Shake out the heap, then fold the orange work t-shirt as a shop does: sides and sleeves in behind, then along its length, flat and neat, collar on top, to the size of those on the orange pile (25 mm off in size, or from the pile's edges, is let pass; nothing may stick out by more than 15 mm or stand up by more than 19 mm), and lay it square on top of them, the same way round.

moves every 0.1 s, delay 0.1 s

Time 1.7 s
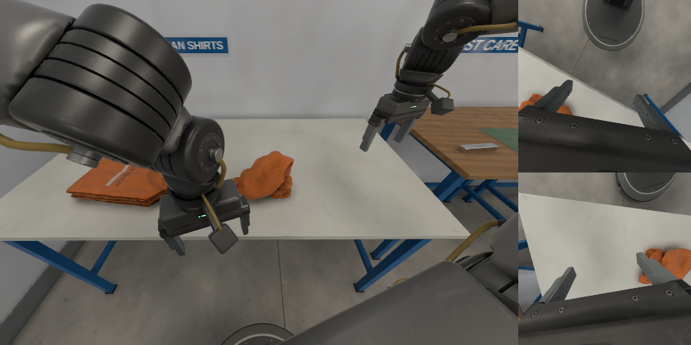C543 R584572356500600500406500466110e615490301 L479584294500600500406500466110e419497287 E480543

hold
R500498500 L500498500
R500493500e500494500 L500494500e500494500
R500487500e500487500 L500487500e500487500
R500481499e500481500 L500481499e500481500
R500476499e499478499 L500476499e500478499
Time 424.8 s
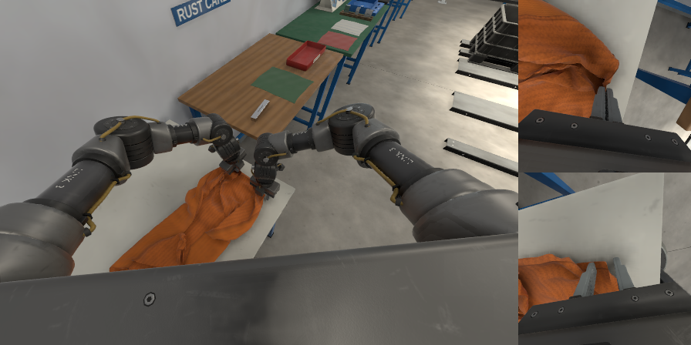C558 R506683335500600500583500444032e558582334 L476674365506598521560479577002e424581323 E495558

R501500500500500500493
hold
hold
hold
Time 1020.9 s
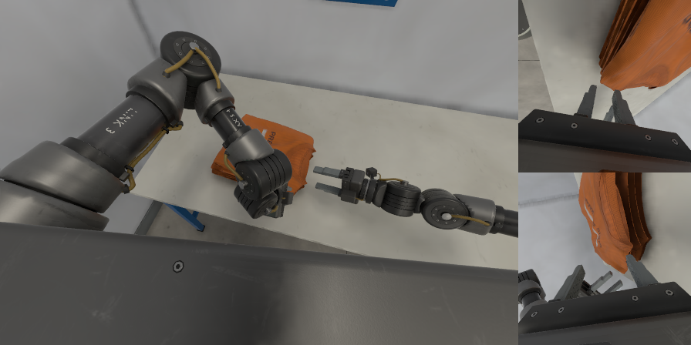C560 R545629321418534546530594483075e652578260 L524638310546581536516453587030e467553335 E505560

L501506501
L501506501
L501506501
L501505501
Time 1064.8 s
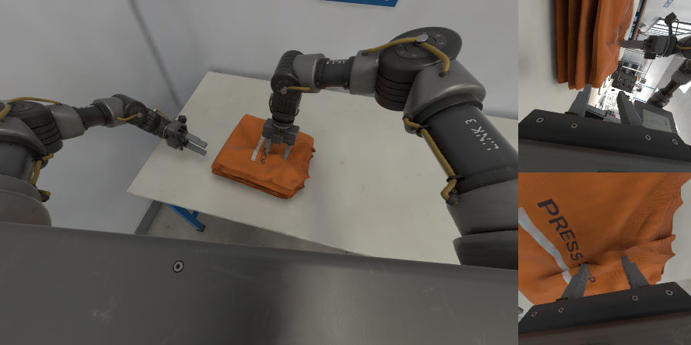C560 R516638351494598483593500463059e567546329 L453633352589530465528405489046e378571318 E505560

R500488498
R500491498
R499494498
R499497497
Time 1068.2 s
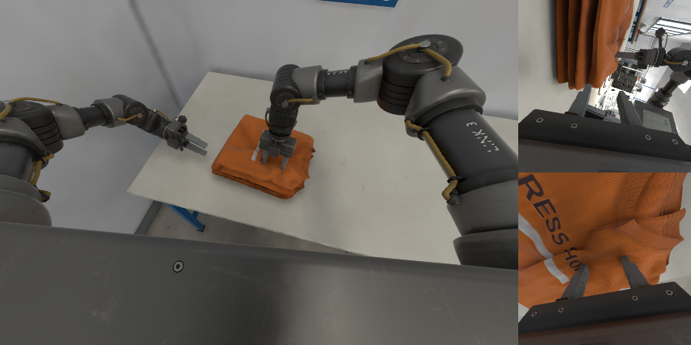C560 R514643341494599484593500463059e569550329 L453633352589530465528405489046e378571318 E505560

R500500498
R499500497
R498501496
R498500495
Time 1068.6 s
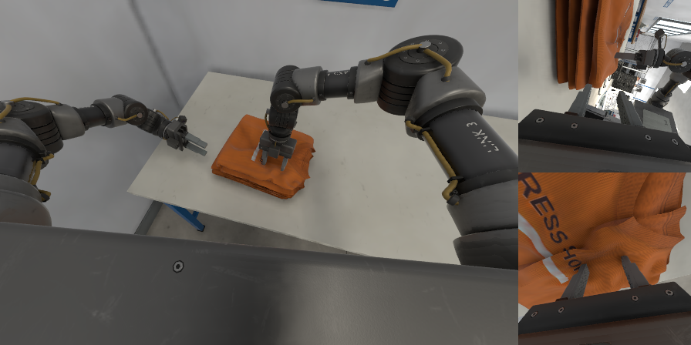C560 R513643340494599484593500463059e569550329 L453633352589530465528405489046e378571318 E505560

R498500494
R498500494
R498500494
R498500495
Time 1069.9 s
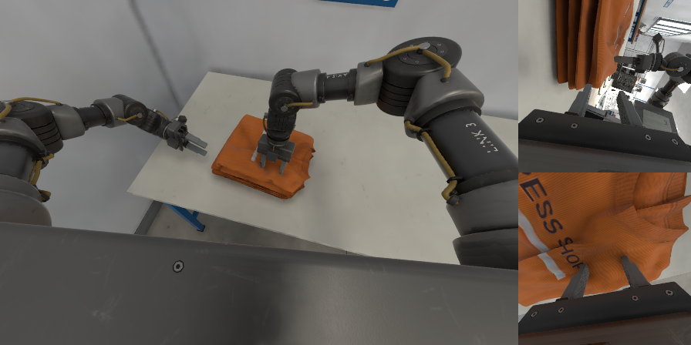C560 R512643337494599484593500463059e569550329 L453633352589530465528405489046e378571318 E505560

R498500495
R498500495499499501500
R498500495
R499501496
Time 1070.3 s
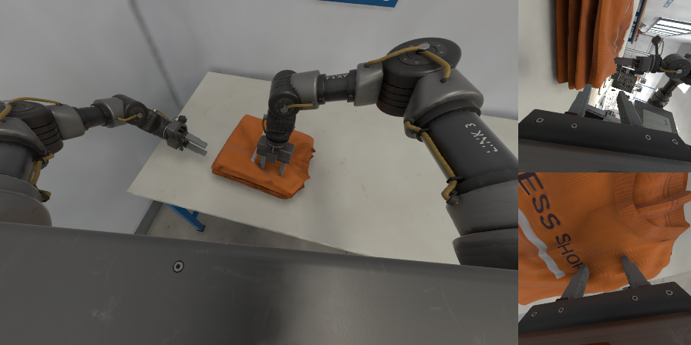C560 R511643335493598483593500463059e569551329 L453633352589530465528405489046e378571318 E505560

R499501497
hold
hold
hold
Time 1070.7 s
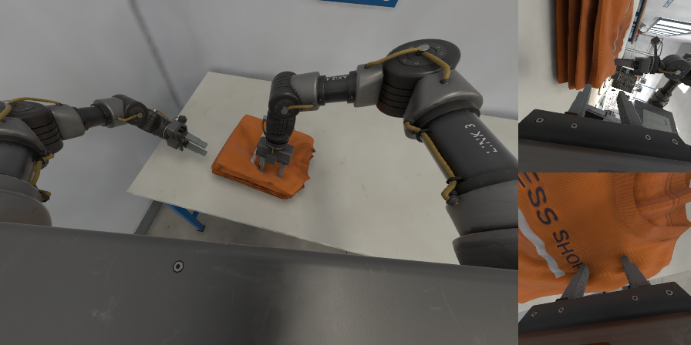C560 R511644334493598483593500463059e569551329 L453633352589530465528405489046e378571318 E505560

hold
R500481500
R500464500501500499497
R500461501505500497500e500463499
R500471500509500496493e493462497
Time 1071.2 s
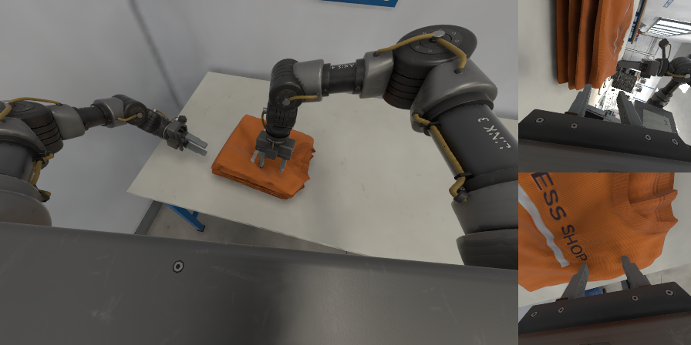C560 R511633335494599486593500463056e570542328 L453633352589530465528405489046e378571318 E505560

R497477502512500495500e486466496
R494480503514500494495
R491483504516500494500e474475495
R488486504516500494494e465472492
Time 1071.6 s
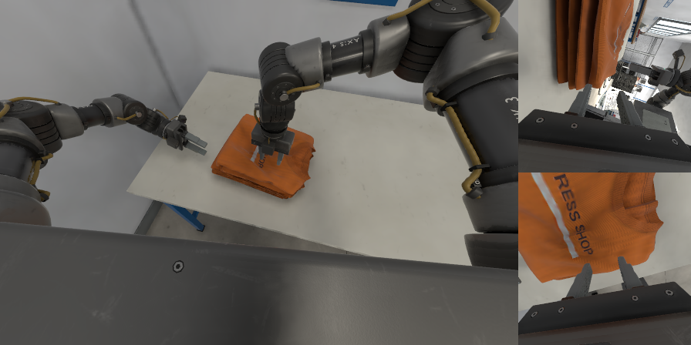C560 R509624336502600506593500463047e563529327 L453632352589530465528405489046e378570317 E505560

R484489504516500493500e459477491
R482491504516500493497e456485490
R480494504515500494500
R482496504513500495500
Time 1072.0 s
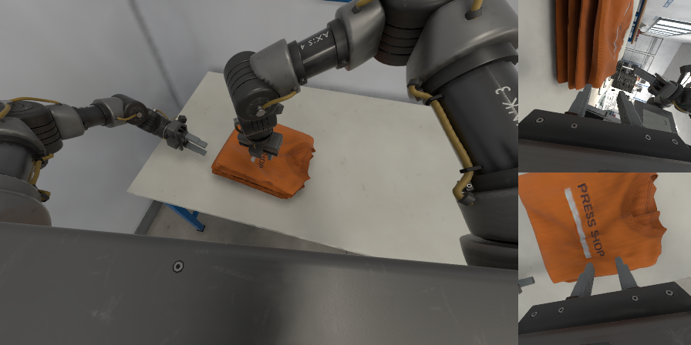C560 R502620338511595528593500463038e545523323 L453633352589530465528405489046e378571318 E505560

R485498503510500496500
R489498502507500497500
R494499500504500499500
R498500500502500500497
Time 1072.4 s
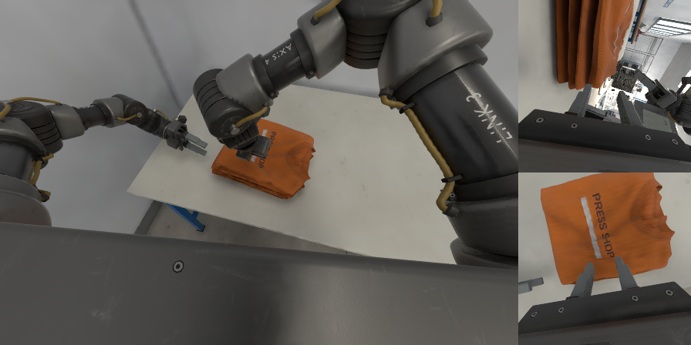C560 R497619338515591538593500463038e536522320 L453633352589530465528405489046e378571318 E505560

hold
R501500500
hold
hold
hold
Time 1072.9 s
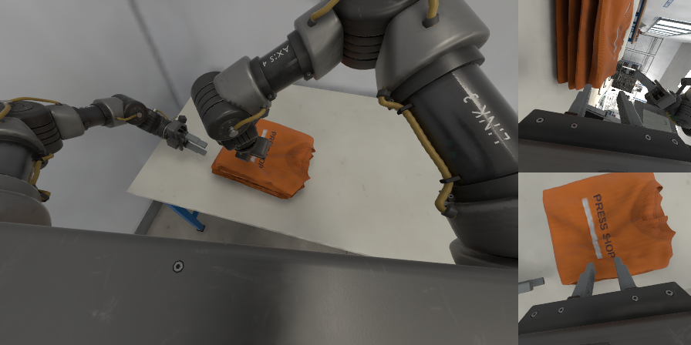C560 R497620338515591538593500463035e535522320 L453633352589530465528405489046e378571318 E505560

R506500515
R512500530
R516500538
R516501538
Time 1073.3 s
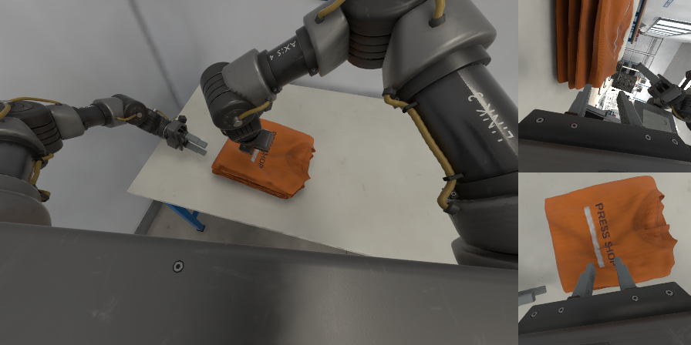C560 R501620348515591538593500463035e540523322 L453633352589530465528405489046e378571318 E505560

R515500538500500500500
R514500535
R509499522
R504500508
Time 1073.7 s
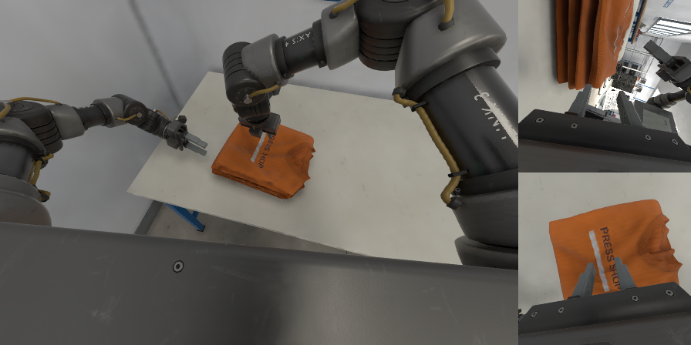C560 R506620361515591537593500463035e546525324 L453633352589530465528405489046e378571318 E505560

Re498498499
hold
hold
R498500494500500500507
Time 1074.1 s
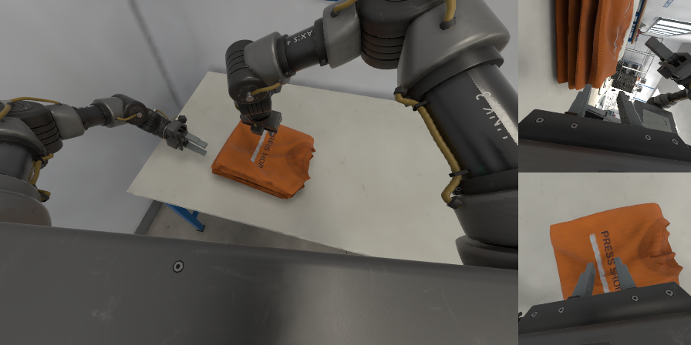C560 R506620362515591538593500463035e546524323 L453633352589530465528405489046e378570318 E505560

R495500487500500500520
R491499478
R488499470500500500525
R486500463
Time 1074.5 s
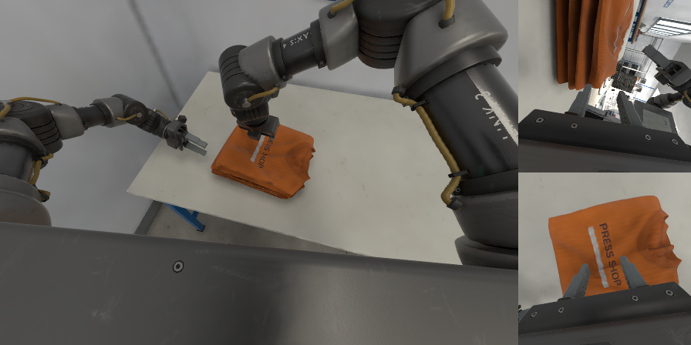C560 R503619353515591538593500463070e543524322 L453633352589530465528405489046e378570318 E505560

R484500459499500500521
R483500458e476492490
R484499460e471485485
R490499474e483494492
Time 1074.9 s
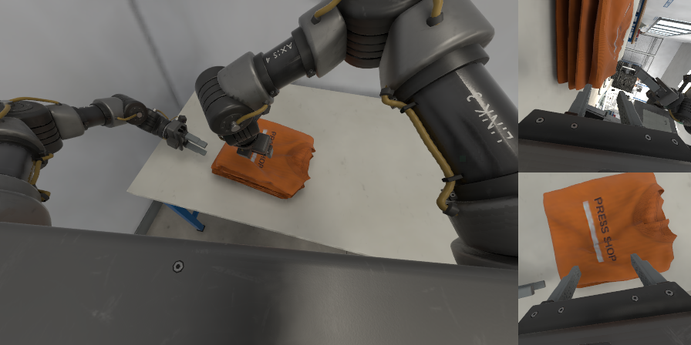C560 R496619337515592537593500463091e533520318 L453633352589530465528405489046e378570317 E505560

R496500489e498509502
R500501498500500500513e505516507
R497501490e494504499
R492500478500500500506
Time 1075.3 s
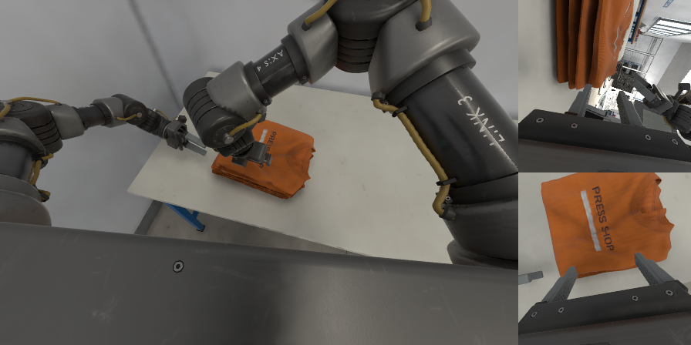C560 R494620332515592538593500463104e532523318 L452633351589530465528405489046e378570317 E505560

R490499474e484503494
R492499479e493514501
R497500489e498514503
R500501497
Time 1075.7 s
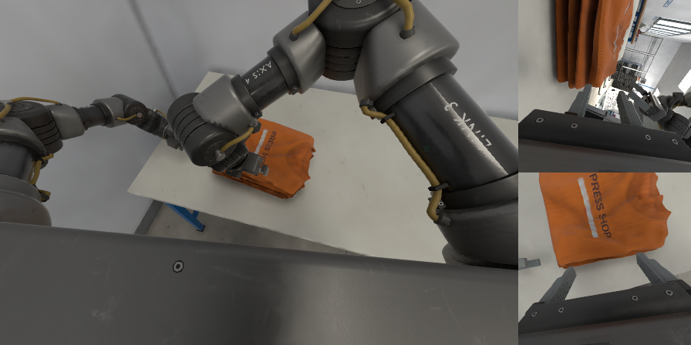C560 R492619325515591538593500463110e529527319 L453633352589530465528405489046e379571318 E505560

hold
hold
hold
hold
